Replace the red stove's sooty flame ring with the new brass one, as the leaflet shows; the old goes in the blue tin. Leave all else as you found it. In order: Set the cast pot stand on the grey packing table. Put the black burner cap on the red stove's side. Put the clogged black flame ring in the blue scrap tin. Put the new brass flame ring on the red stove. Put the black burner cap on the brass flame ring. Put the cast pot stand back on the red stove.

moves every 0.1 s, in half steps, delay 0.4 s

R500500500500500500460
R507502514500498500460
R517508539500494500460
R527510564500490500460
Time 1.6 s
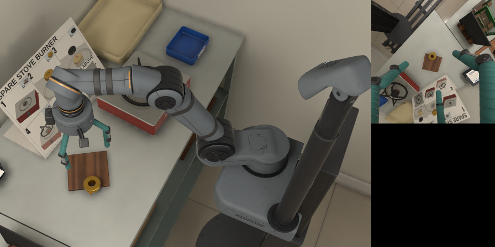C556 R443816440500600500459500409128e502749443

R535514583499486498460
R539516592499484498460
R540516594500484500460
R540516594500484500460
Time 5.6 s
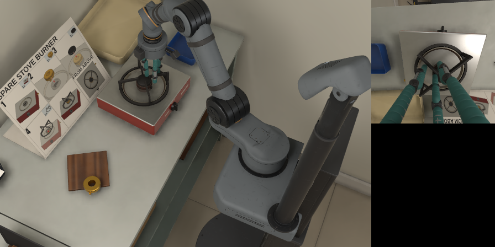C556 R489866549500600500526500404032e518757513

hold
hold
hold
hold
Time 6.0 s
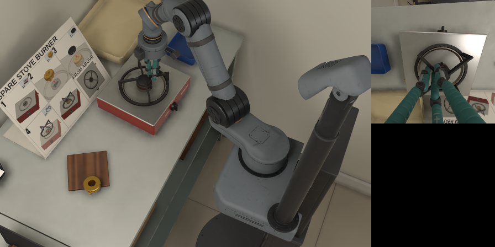C556 R489867549500600500526500404013e518757513

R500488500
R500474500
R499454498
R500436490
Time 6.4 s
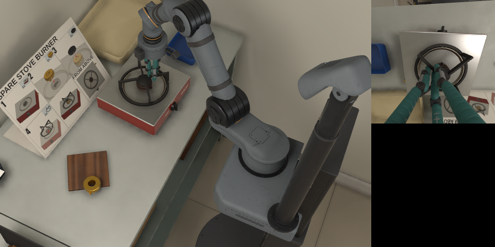C556 R489867549500600500526500404012e518757513

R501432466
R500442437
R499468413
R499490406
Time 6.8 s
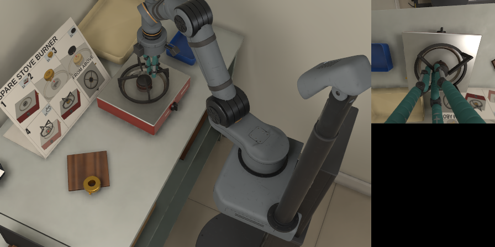C556 R489860549500600500526500404014e520755511

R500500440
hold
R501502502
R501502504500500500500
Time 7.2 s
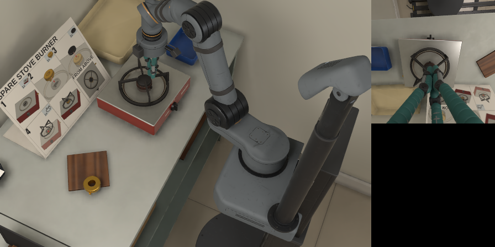C556 R489849534499600501526501404002e525747499

R499506520
R500516543500500500529
R502524564
R502526574498500501531
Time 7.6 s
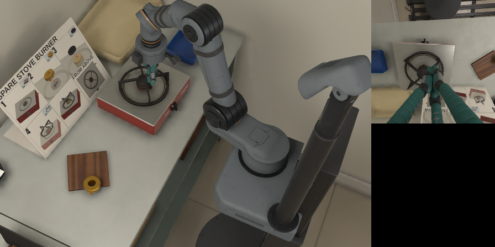C556 R489850530500600500526500404002e525745494

R502522564500500500500
R500516546
R498510526
hold
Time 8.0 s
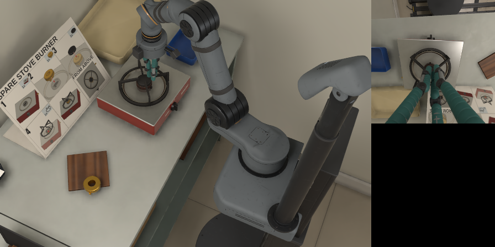C556 R489853540500600500526500404013e523748501

R501500502
hold
hold
R498520501
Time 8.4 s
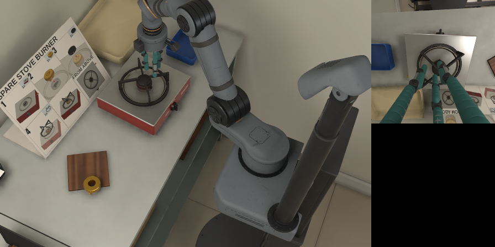C556 R489857549500600499526499404034e521753509

R498542501
R498548501
R498538501
R500522500
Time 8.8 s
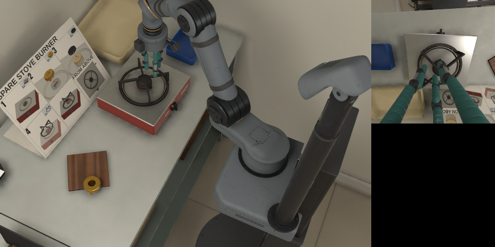C556 R489857549500600500526500404034e522753509

hold
hold
R501502502500500500466
hold
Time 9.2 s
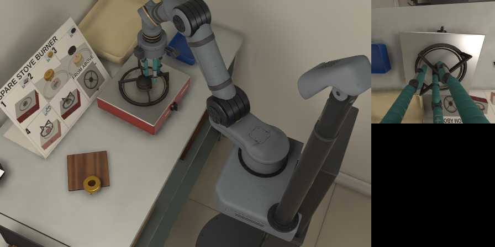C556 R489866549500600500526500404034e519756513

hold
hold
hold
R500498500
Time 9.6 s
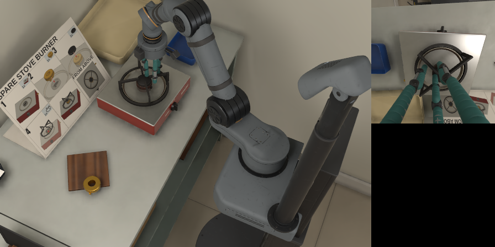C556 R489866549500600500526500404031e518757513

hold
hold
hold
hold
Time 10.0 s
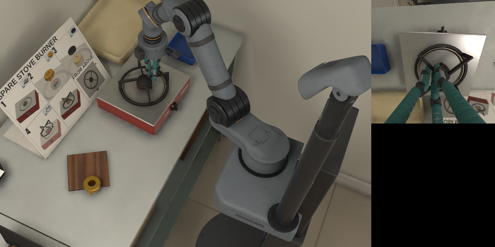C556 R489867549500600500526500404013e518757513

hold
hold
hold
R500496500
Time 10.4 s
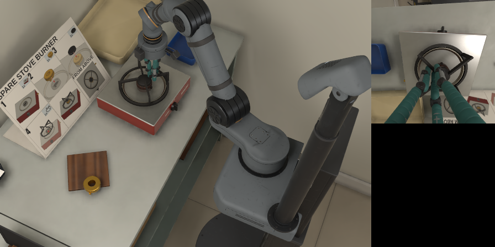C556 R489867549500600500526500404012e519757513

hold
hold
hold
R500488500
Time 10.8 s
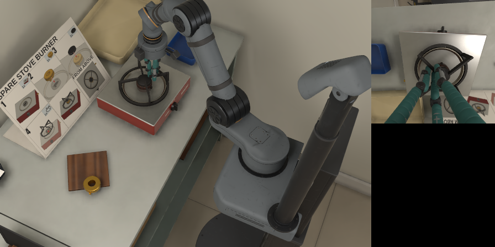C556 R489867549500600500526500404012e519757513

R500474500
R499454496
R500436490
R499432467
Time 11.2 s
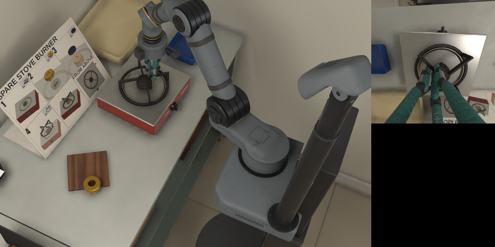C556 R489866549500600500526500404012e518757513

R499440438
R498462412
R499484399
R498496395
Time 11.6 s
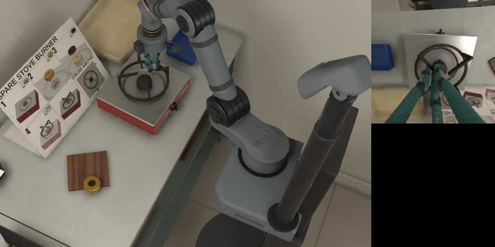C556 R489856548500600500526500404012e521753509

R499496396
R501496395
R500496393
R498498395
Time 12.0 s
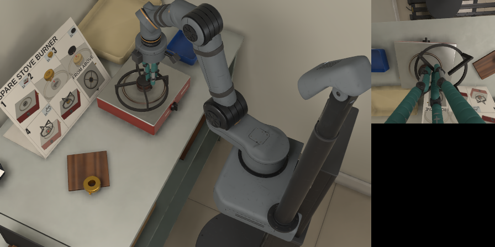C556 R489849531500600501526501404012e525745495

R499500396
R499508399
R500520403
R499546421
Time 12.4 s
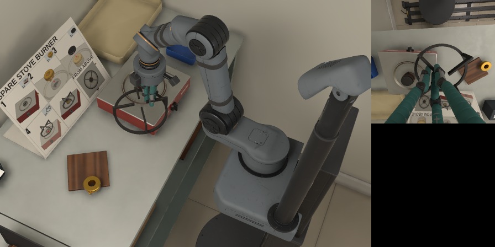C556 R489849505500600501526501403012e528741480

R501572444
R500586471
R500586493
R501578502e419536519
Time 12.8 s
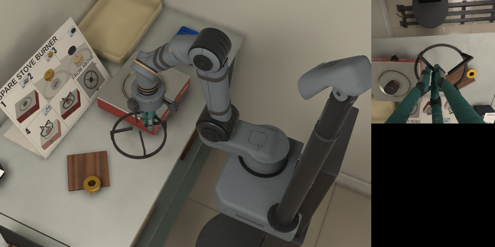C556 R489853484500600501526501404012e529740467

R501568502e430540514
R502554499e448538516
R503544501e461534514
R502530503e475526512
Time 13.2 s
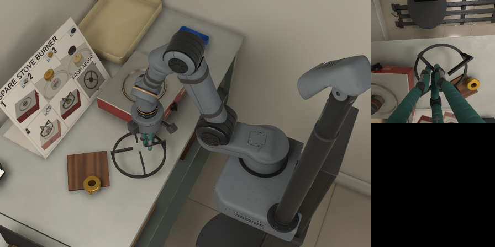C556 R488873478500600500526500404012e514744468

R501518502e484518508
R500508500e492508503
Re500502500
hold
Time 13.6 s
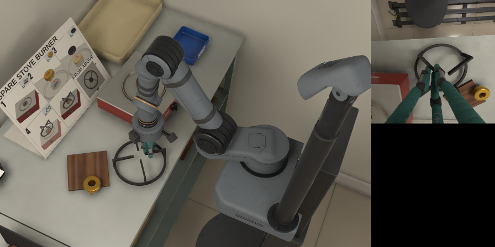C556 R489885478500600500526500404012e500753471

hold
hold
hold
hold
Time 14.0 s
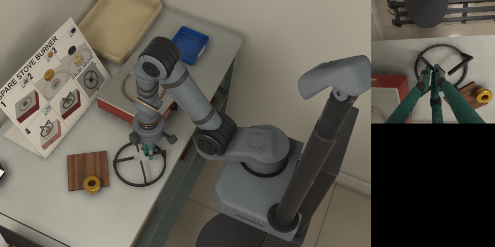C556 R489887478500600500526500404012e498755473

hold
R500500500500500500520
hold
hold
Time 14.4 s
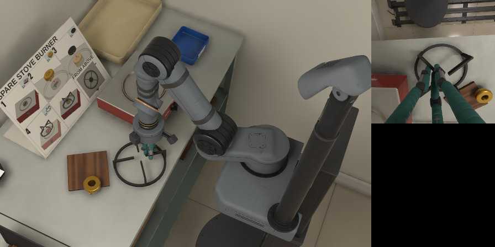C556 R489887478500600500526500404012e498755473

hold
hold
hold
hold
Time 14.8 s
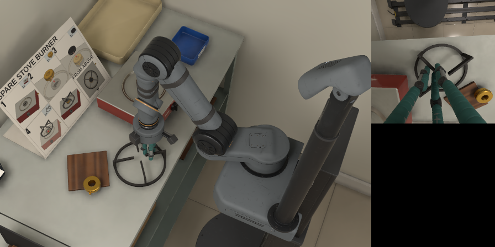C556 R489887478500600500526500404021e498755473

hold
hold
hold
R500502500
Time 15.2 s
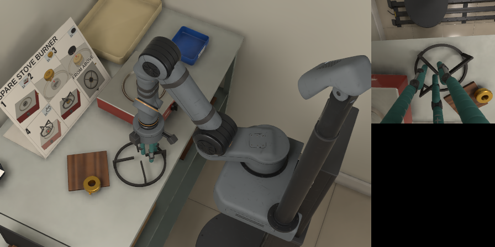C556 R489887478500600500526500404032e498755473

hold
hold
hold
R500472500
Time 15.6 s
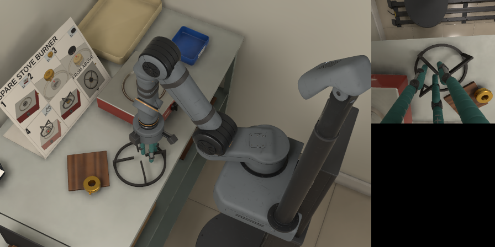C556 R489887478500600500526500404032e498755473

R501442502500500500507e555458467
R501418509e575450454
R500406517500500500512e580454458
R494412541e570466482
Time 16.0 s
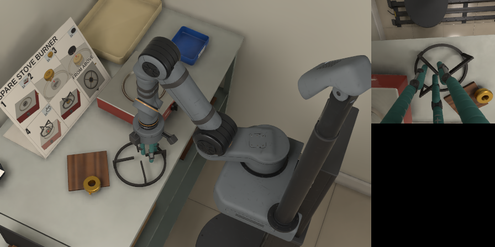C556 R489886478500600500526500404032e498755473

R492426566501500497509
R490450589
R488474600500500500510
R487490606
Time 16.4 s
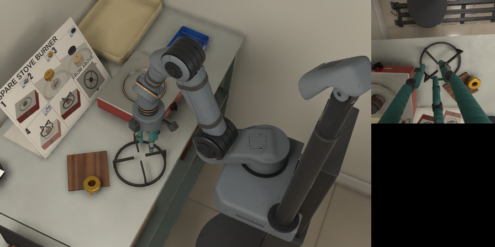C556 R488868481499600500527500404046e513745464

R488498610500500500510
R488500610
R488500607500500500508
R489500604
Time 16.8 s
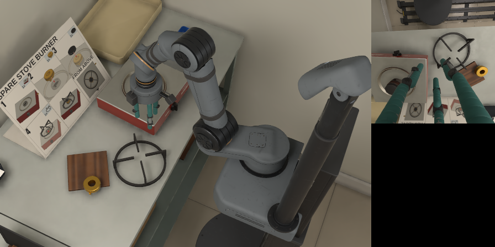C556 R486858500500600500527500404059e519743471

R488502603
R489502594
R490502582
R493510558
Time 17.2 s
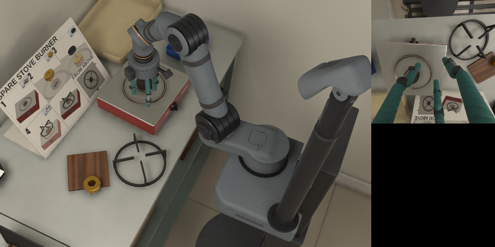C556 R483858524501600499527499404070e516748488

R496518534
R496514515
R498504504
hold
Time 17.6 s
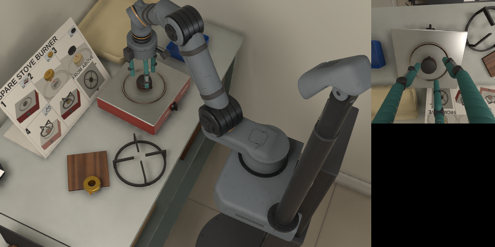C556 R481859543501600499527499404070e513755503

hold
R500518500
R499538498
R501540497
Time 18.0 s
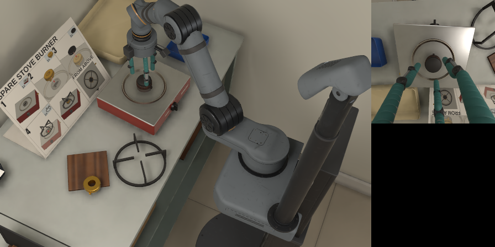C556 R481861546500600499527499404070e512758507

R502530499
R501514502501500502500
hold
hold
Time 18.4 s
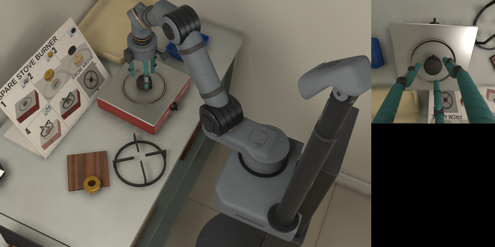C556 R481866546500600499527499404070e511759508

R500500500500500500467
hold
hold
hold
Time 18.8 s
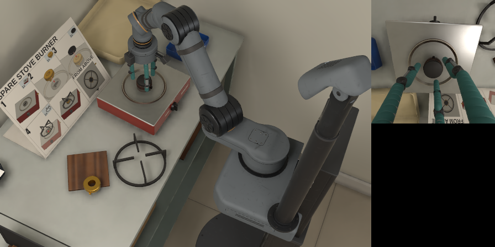C556 R481869546500600500527500404070e511761508

hold
hold
hold
hold
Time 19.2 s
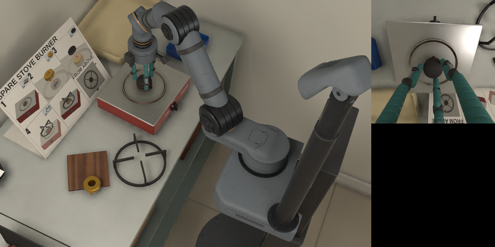C556 R481869546500600500527500404054e511761508

hold
hold
R502480492
R504460481
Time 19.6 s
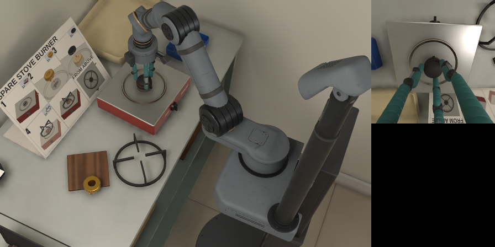C556 R481869546500600500527500404051e511761508

R511466449
R519484417
R520496402
R520500402
